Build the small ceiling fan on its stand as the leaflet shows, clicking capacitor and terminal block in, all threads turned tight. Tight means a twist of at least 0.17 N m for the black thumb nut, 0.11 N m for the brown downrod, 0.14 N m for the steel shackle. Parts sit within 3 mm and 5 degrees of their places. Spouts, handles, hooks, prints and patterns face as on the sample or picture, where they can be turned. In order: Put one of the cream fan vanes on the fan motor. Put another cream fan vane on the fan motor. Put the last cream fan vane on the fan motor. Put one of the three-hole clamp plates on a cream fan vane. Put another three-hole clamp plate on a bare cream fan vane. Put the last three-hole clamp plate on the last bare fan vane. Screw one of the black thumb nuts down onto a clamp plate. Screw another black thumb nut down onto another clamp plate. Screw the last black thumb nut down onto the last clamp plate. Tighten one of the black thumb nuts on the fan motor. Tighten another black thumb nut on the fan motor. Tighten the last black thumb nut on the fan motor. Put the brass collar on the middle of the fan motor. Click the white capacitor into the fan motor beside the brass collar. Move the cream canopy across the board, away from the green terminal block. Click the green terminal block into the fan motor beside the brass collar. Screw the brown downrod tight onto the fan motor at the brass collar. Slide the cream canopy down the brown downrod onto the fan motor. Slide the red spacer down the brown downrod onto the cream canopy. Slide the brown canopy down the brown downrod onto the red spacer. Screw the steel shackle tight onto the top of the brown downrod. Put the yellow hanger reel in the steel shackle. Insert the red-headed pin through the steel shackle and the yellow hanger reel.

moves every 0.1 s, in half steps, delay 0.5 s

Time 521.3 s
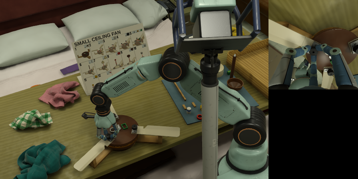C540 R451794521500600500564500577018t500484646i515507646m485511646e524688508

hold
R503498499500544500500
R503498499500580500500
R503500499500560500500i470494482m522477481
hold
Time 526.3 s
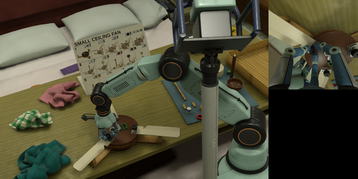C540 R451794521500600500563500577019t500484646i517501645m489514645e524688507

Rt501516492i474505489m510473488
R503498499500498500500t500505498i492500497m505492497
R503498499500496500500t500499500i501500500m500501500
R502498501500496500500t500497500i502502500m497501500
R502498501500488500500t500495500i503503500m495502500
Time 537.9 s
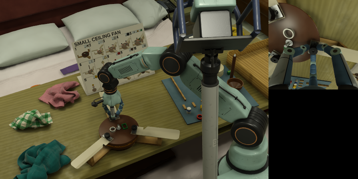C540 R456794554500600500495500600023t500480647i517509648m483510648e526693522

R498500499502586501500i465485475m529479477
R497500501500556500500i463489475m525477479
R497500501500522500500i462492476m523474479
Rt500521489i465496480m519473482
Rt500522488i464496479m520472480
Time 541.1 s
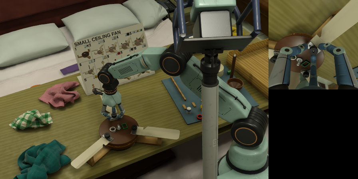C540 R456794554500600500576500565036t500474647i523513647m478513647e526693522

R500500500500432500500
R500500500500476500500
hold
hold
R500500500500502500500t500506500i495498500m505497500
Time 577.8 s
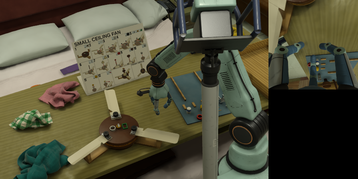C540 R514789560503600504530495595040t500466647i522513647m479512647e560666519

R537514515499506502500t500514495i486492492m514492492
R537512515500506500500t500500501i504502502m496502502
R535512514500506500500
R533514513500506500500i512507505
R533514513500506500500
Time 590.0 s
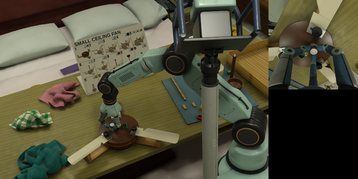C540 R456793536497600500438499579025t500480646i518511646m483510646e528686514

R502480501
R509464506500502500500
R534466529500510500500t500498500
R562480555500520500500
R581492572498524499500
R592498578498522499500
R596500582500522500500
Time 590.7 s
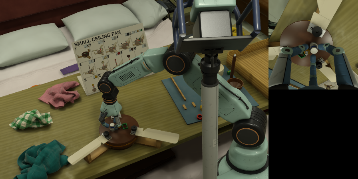C540 R456790536497600500438498579037t500473647i523513646m477513646e530684514

R598500583501524498500
R596502582501524498500
R595502581501522498500
R596500584499522497500
R596500582499524497500
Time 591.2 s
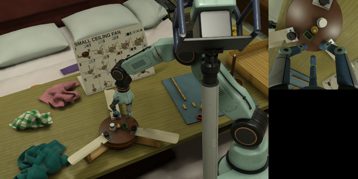C540 R475786553497600499454499589040t500472647i524514646m476514646e543676521

R596502582501524498500
R596502582501522498500
R595500581501522498500
R596502584501524498500
R596502582501524498500
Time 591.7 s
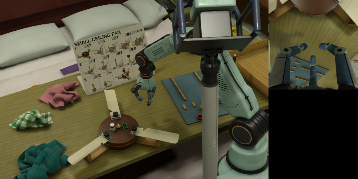C540 R501786575498600499474500597040t500472647i524514646m475514646e555674529

R595502581501522498500
R596502582501522498500
R596502582501524498500
R596502582501524498500
R596502582501522498500
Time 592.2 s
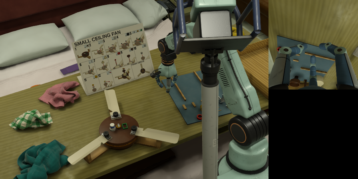C540 R527787598498600499496501600040t500472647i524514646m475514646e565676538

R596502582503522499500
R596502582503524499500
R595502579501524498500
R593502579501522498500
R590502577501522498500
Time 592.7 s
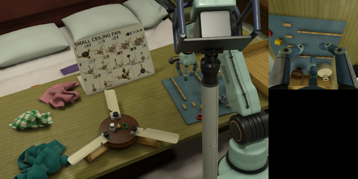C540 R553787620499600499517501598040t500472647i524514646m475514646e574683550

R582502570501524498500
R567504557503524499500
R553506545503522499500
R532514528503514499500
R513520512501508498500
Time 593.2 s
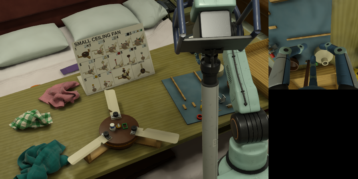C540 R579787643499600500538501592040t500472647i524514646m475514646e586698563

R503516503
R501508503
hold
hold
hold
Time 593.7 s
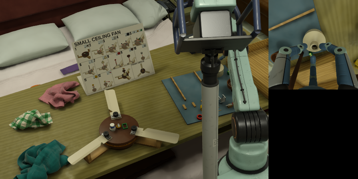C540 R593790655500600500554500584040t500472647i524514646m475514646e592712570

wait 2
R500508500
R501516498
R501520498
R500518500
R498516499
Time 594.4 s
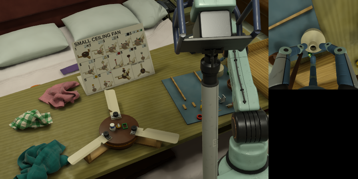C540 R593791656500600500555500584040t500472647i524514646m475514646e592713571

R498512499
hold
hold
hold
Rt500505500i497498500m504498500
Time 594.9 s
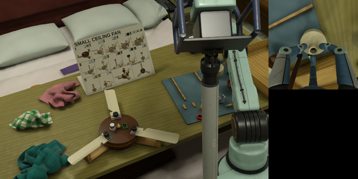C540 R593796656500600500555500584040t500472647i524514646m475514646e592714571

hold
Rt500505500
Rt500505500i497498500m504498500
Rt500505500i497498500m504498500
Rt500505500i497498500
Rt500500499i496498500m500501500
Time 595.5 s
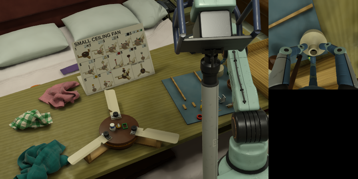C540 R593797655500600500555500584035t500476647i523513646m478512646e592714571

Rt500503499i497499499m504498499
Rt500507497i492496496m509494496
Rt500509497i492495496m511493495
hold
Rt500507497i492495496m509495496
hold
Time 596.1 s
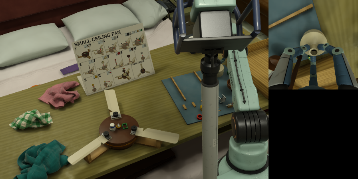C540 R593796655500600500555500584028t500480647i519511647m480512647e592714571

hold
R500480500
R492458499
R461450489
R427454477t500507497i491495496m510494495
R398466470t500508496i489494495m511493494
R384482466t500509496i488494495m513493494
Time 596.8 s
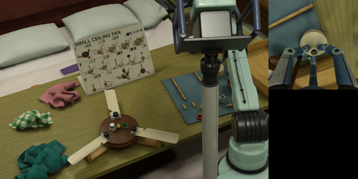C540 R593795655500600500555500584025t500482646i519511646m482511646e592714571

R389506466t500510495i487493494m513493493
R401522469
R417528475
R433530479m513493494
R454524486
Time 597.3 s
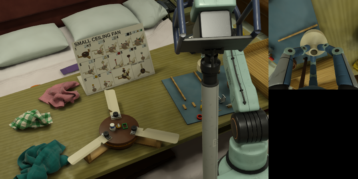C540 R572785649500600501555499584025t500482646i519511646m482510646e582703565

R471514493
R484506496
hold
R498500499
hold
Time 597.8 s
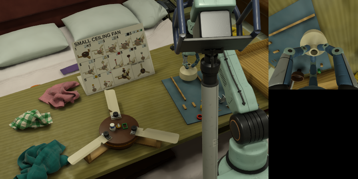C540 R552792642501600500555499584024t500482646i519511646m482510646e572702563

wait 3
R501506498
R501512496502500501500
R501514498
R500512500
R500510500
R500506500
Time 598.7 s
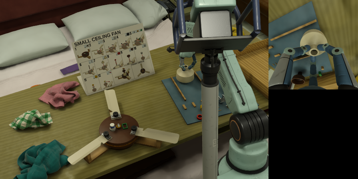C540 R550793642500600500555500584024t500482646i519511646m482510646e571702563

hold
R500502500
hold
hold
Rt500507497i490494495m510495495
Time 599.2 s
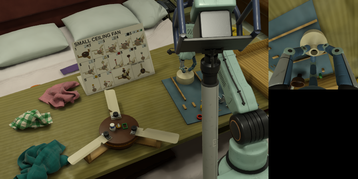C540 R550796641500600501555499584024t500482646i519511646m482510646e571703563

Rt500502499i497498499m504498499
Rt500499500i501501500m499500500
Rt500497500i503502500m497502500
Rt500495500i504503500m496502500
Rt500492500i506503500m494503500
Ri503502500m496502500
Rm498501500
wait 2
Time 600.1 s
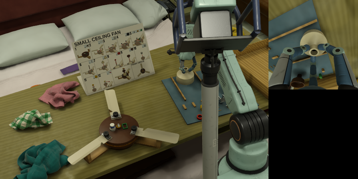C540 R550797641500600501555499584031t500479646i521512646m479512646e571703563

R500492500
R500482500
R500476500
R500478500
R500486500
hold
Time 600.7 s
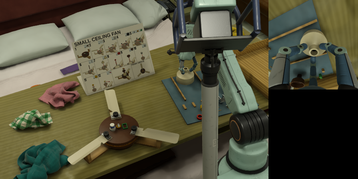C540 R550796641500600501555499584040t500472646i525514646m476514646e571703563

hold
hold
R500480500501498498500t500504500i497498500m504498500
R508460501499492497500
R537460504496468494500
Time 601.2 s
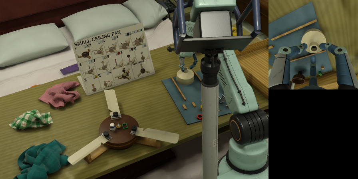C540 R550792641500600501555499584040t500472646i525514646m476514646e571701562

R574472510493440491500t500504500i497498500m503498500
R599482516491426490500i497498500
R612488515489424491500i497498499m503498499
R615488514487424490500t500509497i488493495m512493495
R617488515487424490500t500502499i497498499m504498499
R616488517484426491500t500507497i491495496m509495496
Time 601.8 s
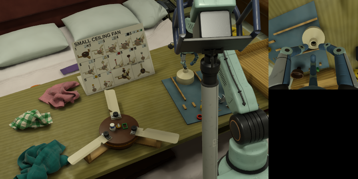C540 R555785642503600500540499592033t500476646i522513646m479512646e574699562

R616490517482426491500t500495502i505503503m494504503
R614500516481424493500
R606514515481428494500
R572550509486452497500
R537582504493474497500
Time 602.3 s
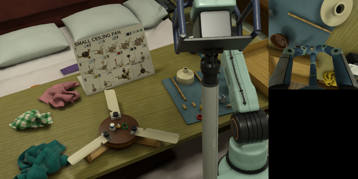C540 R586781646514599495471509595016t500483645i514508644m487507644e585703566

R510588502
R502574501499496497500
R500552500
R498532499
R498518499
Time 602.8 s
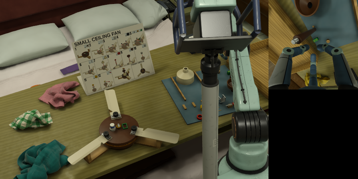C540 R612788650522597491425523562026t500479646i518510646m482511646e594714571

R498508499
R500502500
R500500500
hold
hold
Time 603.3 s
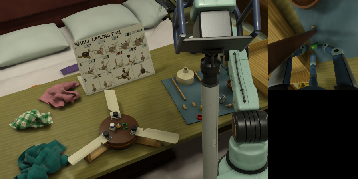C540 R612803650524597490423525559027t500479646i518510646m482511647e594720573

hold
R500508500
R500518500499498502500
R500522500
R502522501502498501500
R500520500
R500514500500500500500
hold
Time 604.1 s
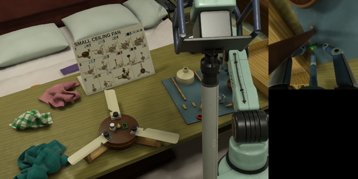C540 R612805650524597490423525559027t500479646i518510646m482511647e594721573

hold
hold
hold
R500500500t500505500i496498500m504498500
hold
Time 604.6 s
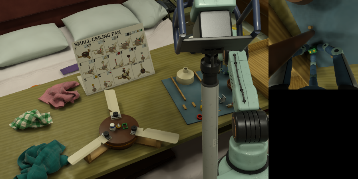C540 R612809650523597491423524558027t500479646i518510646m482511647e594723574

Rt500505500m504497500
Rt500505500i496498500m504497500
Rt500503500i496498500m500499500
Rt500504498i495497497m506497497
Rt500512494i485491491m516491491
Rt500518490i478487485m524486484
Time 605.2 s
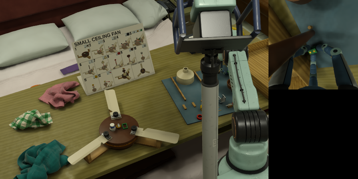C540 R612809650523597491423524558019t500483647i515509647m485509647e594723574

Rt500514492i483490489m519489488
Rt500513493i484491490
hold
Rm517489489
Ri484492490
R500496500
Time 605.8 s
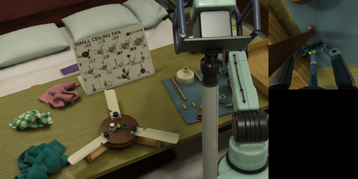C540 R612809650523597491423524558013t500486646i513507646m487508646e594723574

R500480500
R500458500
R500430500
R500408500
R498390499
R491384494500502500500
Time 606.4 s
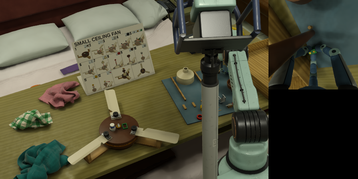C540 R612809650523597491423524558013t500486646i513507645m487508646e594722573

R462408472500514500500
R430446448498526499500t500514492i481491488m520487486
R410476434498530499500t500516491i479489486m522485484
R404498429498532499500t500518489i477488484m524484482
R402508428500534500500
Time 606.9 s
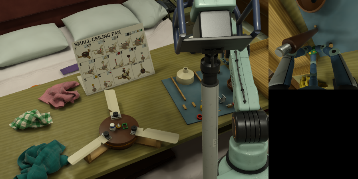C540 R612785650523597491423524559013t500486646i513507645m487508646e594710570

R401510425499534502500
R399510425497532501500t500518490
R401510425497532501500
R401510425499534502500
R402508428500534500500
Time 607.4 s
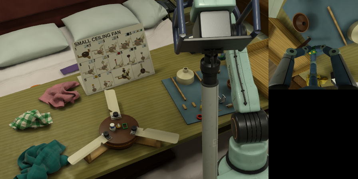C540 R592776634521597486439524576013t500486645i512507645m487508646e583692559

R399508425500532500500
R400510427499532502500
R403510426499534502500
R401510425499534502500
R401508425499532502500
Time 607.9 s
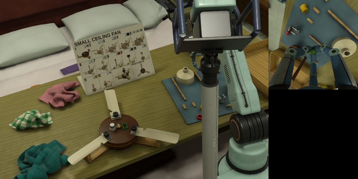C540 R564779613515597480466524591013t500487645i512507645m487508646e573682549

R401508425499532502500
R400508427499534502500
R401510425499534502500
R401510425499532502500
R399510425499532502500
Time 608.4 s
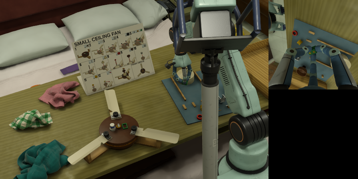C540 R538781593509597477495524597013t500487645i512507645m487508646e564677540

R401510425499534502500
R403510426499534502500
R403510426499532502500
R401510425500532500500
R407508432499532502500
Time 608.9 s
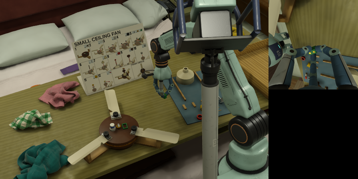C540 R511784572501597475524524594013t500487645i512507645m487508646e555675532

R415508438499534502500
R430508448499534502500
R446510459499530502500
R468516477499520502500i477489485m524483481
R490520492500510500500
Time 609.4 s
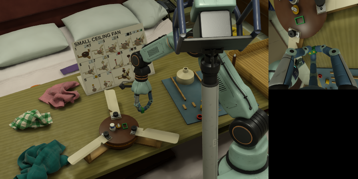C540 R484786551493597476552524582013t500487645i512507645m487508646e545677525

R500516500
R500508500
hold
hold
hold
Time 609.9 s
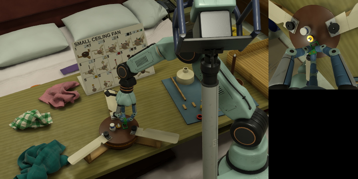C540 R470790540487597478570525567013t500487645i512507645m487508646e539679522

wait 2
R498504499503496497500
R496506500506494491500
R494506500505492487500
R496506500505492487500
R497506501
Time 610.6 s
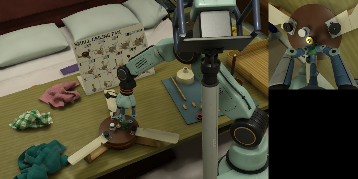C540 R470791540487597478571525566013t500486645i512507645m487508646e539680522

R500506500
R500506500
R500506500
R500506500
R500506500501500498500
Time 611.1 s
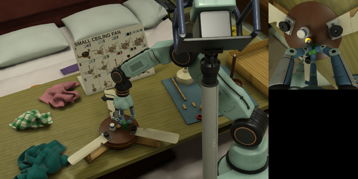C540 R469793540497598482568515571013t500486645i512507645m487508646e535683521

hold
hold
Rt499518490i479489486m525484481
hold
Rt499513493i483491490m520487487
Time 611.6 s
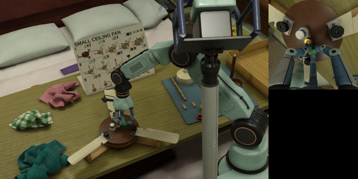C540 R469794540497598482569515571013t500486645i511507645m487508646e534684521

Rt500505498i494497497m507495496
R500500500t500499500i501501500m499500500
Rt500497500i502502500m497501500
Rt500496500i503502500m497502500
Rt500497500
hold
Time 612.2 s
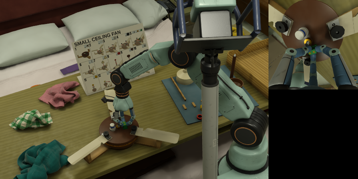C540 R469794540497598482569515571013t500486646i512507645m486508646e534684521

hold
Rt500497501
hold
hold
hold
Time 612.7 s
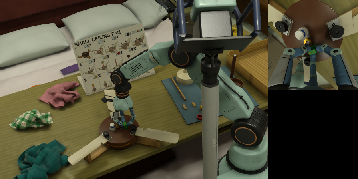C540 R469794540497598482568515571021t500483645i515510646m483510646e534684521

hold
R500492496511502500500t500497501
R500484494520504497500
R502480490523504496500
R501482492521504496500i502500500
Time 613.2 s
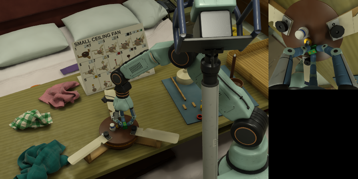C540 R469794540497598482568515571022t500483645i515510646m482510646e534684521

R500490496514502497500i502501501m499500500
Rt500499500i502501501
R500500500i502501501
hold
Rt500504500i496497500m504498500
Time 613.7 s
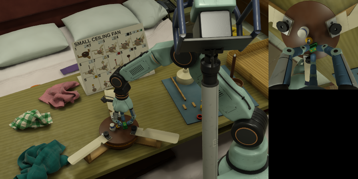C540 R469791539499600498571502571023t500480646i516510646m482510646e536679516

Ri496497500
Ri496497500m504498500
Rt500504500i496497500m504498500
Rt500504500i496498500m504498500
Rt500504500i495498500m504498500
Rt500504500i495498500m504498500
